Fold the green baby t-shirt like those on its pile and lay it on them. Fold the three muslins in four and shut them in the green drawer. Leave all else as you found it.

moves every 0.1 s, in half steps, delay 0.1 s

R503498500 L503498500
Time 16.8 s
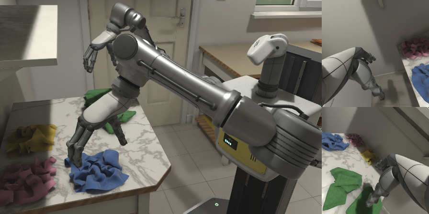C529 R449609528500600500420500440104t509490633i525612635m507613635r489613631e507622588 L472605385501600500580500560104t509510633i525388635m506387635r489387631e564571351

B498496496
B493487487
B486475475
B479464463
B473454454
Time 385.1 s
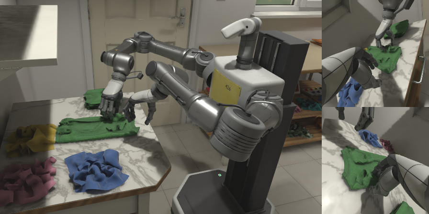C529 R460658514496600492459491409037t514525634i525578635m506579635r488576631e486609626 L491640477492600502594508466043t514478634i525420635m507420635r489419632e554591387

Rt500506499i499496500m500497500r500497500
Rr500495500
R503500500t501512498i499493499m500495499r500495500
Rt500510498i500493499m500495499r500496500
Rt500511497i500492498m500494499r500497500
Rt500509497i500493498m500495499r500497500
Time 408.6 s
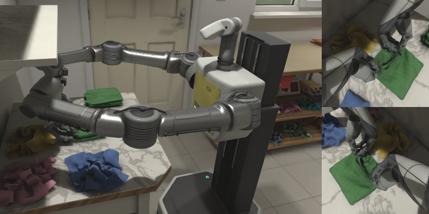C529 R420654501562577516444558440000t518546632i524562634m507562634r488559632e452609579 L428654472560577523580443484000t518451632i525442635m506440635r488445631e496609419

R498498499497502513500t499503499i500497499m500499499r500502500 L500498500496498512500t498512502i500494500m500496500r500492500
R500498497497502513500t498494501i500502500m500503500r500505500 L501498498495498514500t498511502i500497500m500497500
R501498498497502513500t498489502i500504501m500505501r500507500 L501500498493498512500t498512501i500494501m500495500r500494500
R498498499498502516500t498489502m500504501 L498498499493498515500t499504501i500498501m500498500r500497500
R496498499496502522500t498491502i501504501m500504501r500505500 L496500499493498520500t499504500i500495500m500496500r500495500
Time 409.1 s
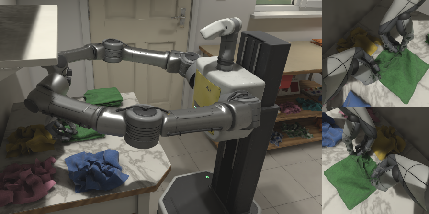C529 R419655500553584514437550440010t517539633i524564635m507565635r488565632e452607584 L426655471551584519586451489013t516464634i525436635m506435635r488435631e499607415

R494500498492504527500t499496500 L494500498491496526500t500501500i500498500m500498500r500497500
R491500498493504530500t500497500i500503500m500503500r500503500 L492500497488496529500t500503500i500496500m500497500r500496500
R490502497493504530500t500499500m500501500r500501500e506490525 L490500497488496529500t500501500i500498500r500499500
R485500496493504530500t500499500i500502500m500502500r500502500e505488519 L485498496489496527500t500502500i500498500m500498500r501498500
R482500494493504525500t500499500r500501500e505492514 L481498495491496526500
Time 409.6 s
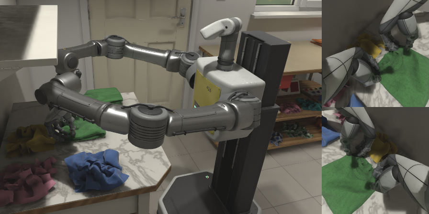C529 R416655500534594508427532440020t516532634i525568635m507569635r488569632e454605590 L423656471532594513595469494020t516467634i525432635m506432635r488431631e502603411

R476498492493504522500 L476498492491496521500r500499500
R476496492495504519500t500499500i500501500r500501500 L476498492493496520500t500501500i500499500m500499500r500499500
R484496495495504519500 L484496495494496518500t500501500
R494488498495502516500t500498500i500502500m500502500r500502500 L494488498495498516500t500502500i500498500m500498500r500498500
R502474501495500516500i500502500 L503472500496498515500t500502500i500498500m500498500r500498500
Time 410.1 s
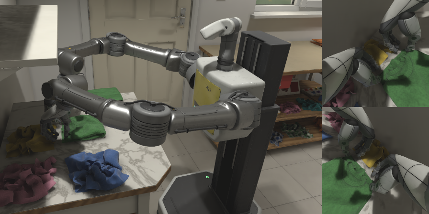C529 R409656498515599502420513441022t515531634i525570636m507570636r488571632e455603593 L417656469513599507599487499022t515468634i525430635m506430635r489429631e503600409

R506460502496500515500t500498500i500502500r500502500 L508460503495500514500t500502500i500498500m500498500r500498500
R509452502496500512500t500498500i500502500m500502500r500502500 L510452503496500512500t500502500i500498500m500498500r500498500
R510452500496500509500t500498500i500502500 L509454502497500510500t500502500i500498500m500498500
R510466500498500506500 L507466500498500506500
R506480499 L507480500498500503500
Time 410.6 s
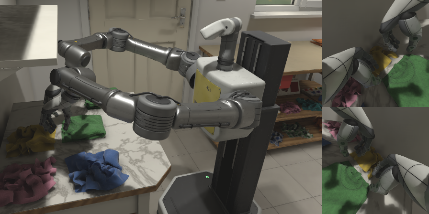C529 R410646498503600498419501441029t515528634i525573636m507573636r488574632e457597597 L417646469501600503600499500029t515472634i525427635m506427635r489426631e506593407

R503490500
L503496500
hold
hold
R514496505500498503500m500501500r500501500 L516496502502502501500t500501500r500499500e504496495
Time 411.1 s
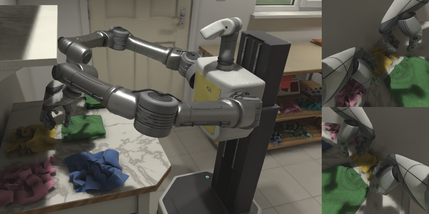C529 R410644498502600498419501441029t515528634i525574636m507573636r488574632e457597597 L417644469500600502600500500030t515472634i525426635m506426635r489426631e506592408

R530494510500496503500t500499500i500501500 L532496507500506503500i500499500m500499500
R557492518499490504500t500498500i500502500m500502500r500502500 L557492514499510504500t500502500i500498500m500498500r500498500
R577492524496486505500t500499500i500501500m500501500r500501500 L579492522499514504500i500499500m500499500
R590494531496482505500t499497500i500503500m500503500r500503500 L593492526501518506500t499503500i500497500m500497500r500497500
R594494535498480506500t500499500i500501500m500501500r500501500 L597494529501522506500t500501500i500499500m500499500r500499500
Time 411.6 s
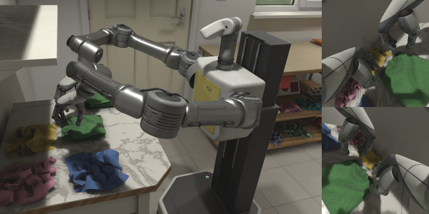C529 R422643502498600496424496435032t515527634i525575636m507575636r488576632e460595604 L430643473496600502600504492033t515474634i525425635m506425635r489424631e511589402

R590496531497478508500t499496500i500504500m500504500r500504500 L592496525500522507500t499504500i500496500m500496500r500496500
R579500528497478508500 L584498522498522506500
R567506524496482505500 L571504519501518506500
R557514521496486502500 L561512516502514504500
R545524514496488502500e517506528 L549524512502512504500
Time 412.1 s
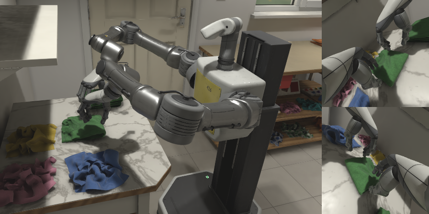C529 R442643510492599492436489424040t514523634i525579636m507579636r488580632e467595619 L450643479490599503596511475041t514478634i525421635m506421635r489420632e519587394

R533526510496490502500 L536528510502510504500e510510487
R521522506496494502500 L524522505502506504500e505508494
R512514504497496500500 L515512504
R508506503 L507506500500502500500
L504502501500502500500
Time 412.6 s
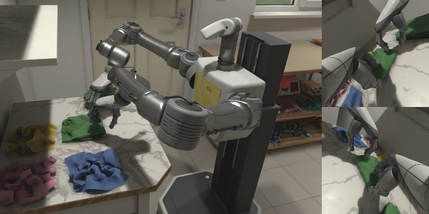C529 R448649512491599489442486420041t514523634i525579636m507579636r488580632e471596624 L457649481487599505594514470041t514478634i525421635m506421635r489420632e522589391

hold
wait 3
R501502498 L501502498
R501508498 L501508498
R501518498 L500518500
R501524498 L500524500
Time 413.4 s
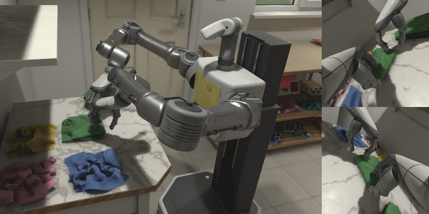C529 R448650512492599489442486420041t514523634i525579636m507579636r488580632e471597624 L457650481487599505594514469041t514478634i525421635m506421635r489420632e522590391

R501528498 L500528500
R502528497 L500528500
R502522497 L502522501
R503514500 L502514501500498500500
hold
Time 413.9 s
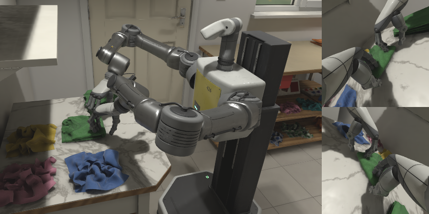C529 R448657511492599489442486420041t514523634i525579636m507579636r488580632e469600624 L457657481487599505594514469041t514478634i525421635m506421635r489420632e520594391

hold
hold
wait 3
R501500498 L501500498
R501502498
L501502498
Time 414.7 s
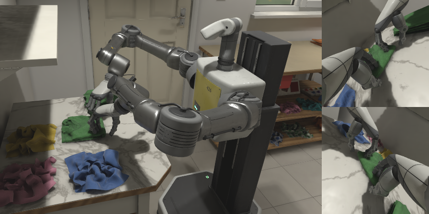C529 R448658511491599489442486420041t514523634i525580636m507579636r488580632e469601624 L456657481487599505594514470041t514478634i525421635m506420635r489420632e520594391

R503502500
R503504500
R501504498 L503500500
R501504498 L503502500
Rt500502500i500498500m500498500r500498500 L502504501t500497500i500501500m500501500r500501500
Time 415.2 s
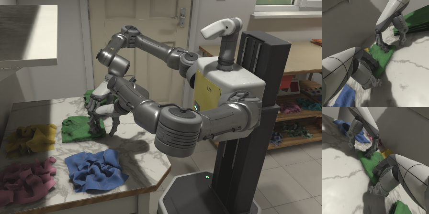C529 R448659511492599489442486420041t514523634i525580636m507579636r488580632e469601624 L456658481487599505594514470041t514478634i525421635m506421635r489420632e520594391

R501502498i500499500m500499500r500496500 Lt500498500r500504500
R501502498t501507499i499496499m500498499r500494500 Lt501493499i500503500m500502500r500506500
R503504500t500502500i500497500m500497500r500498500 L501500498t500499500i500501500m500501500r500501500
R503504500t500504499m500498499r500497500 L501502498r500501500
Rt500498500i500501500m499500500r500501500 Lt500495499i500503499m500502499r500503500
